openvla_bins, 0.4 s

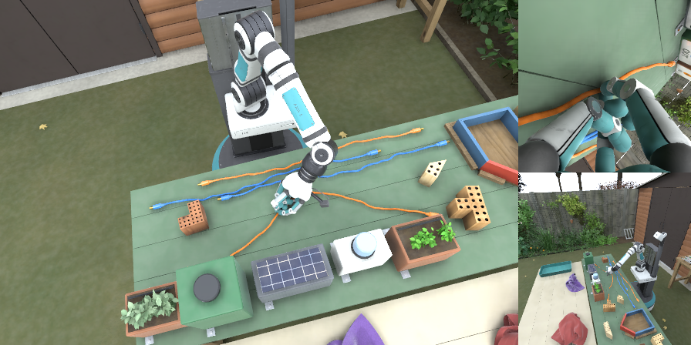R 72 124 1084, -48 73 48, -87 -33 -37, 27, tips 0 30 95, 6 -3 145, 16 22 108, -3 6 148, 16 4 113. Base. Camera 1028, -10 -47 -88

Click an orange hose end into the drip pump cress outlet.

151 101 139 128 128 128 19 128 128 128 128 128 128 128 128 128 128 128 128 128 128 128 128 128 128
